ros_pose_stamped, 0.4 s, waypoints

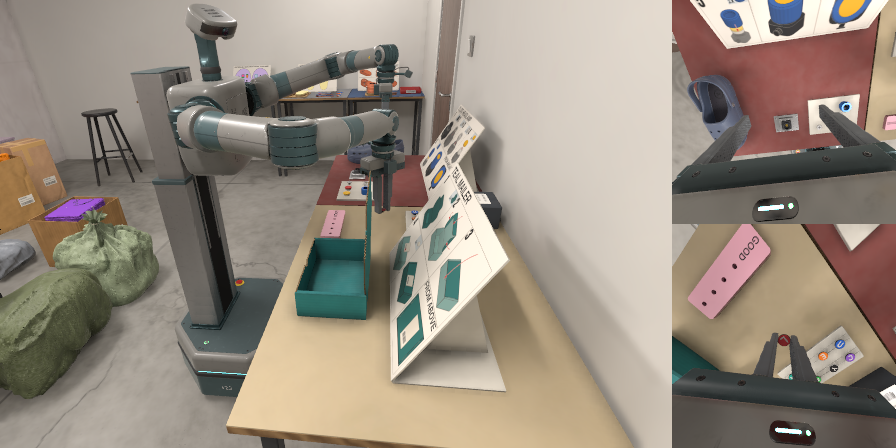R 619 -212 886, 2 0 -100, 79 61 1, 22. L 627 242 1031, 0 0 -100, 0 -100 0, 128. Base. Camera 599 -1240 1367, -11 88 -46, 99 10 -4
right_pose: {position: {x: 0.6186, y: -0.2117, z: 0.8858}, orientation: {x: 0.442, y: 0.897, z: 0.002, w: 0.008}}
right_gripper: {position: 0.0221}
left_pose: {position: {x: 0.6271, y: 0.2418, z: 1.0306}, orientation: {x: 1.000, y: 0.000, z: -0.001, w: 0.000}}
left_gripper: {position: 0.1280}
base: {forward: 0.0000, left: 0.0000, turn_left: 0.000}

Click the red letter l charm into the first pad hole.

right_pose: {position: {x: 0.4903, y: -0.1916, z: 0.8876}, orientation: {x: 0.406, y: 0.914, z: 0.001, w: 0.001}}
right_gripper: {position: 0.0186}
left_pose: {position: {x: 0.6274, y: 0.2413, z: 1.0303}, orientation: {x: 1.000, y: 0.000, z: -0.001, w: 0.000}}
base: {forward: -0.0002, left: -0.0002, turn_left: 0.000}
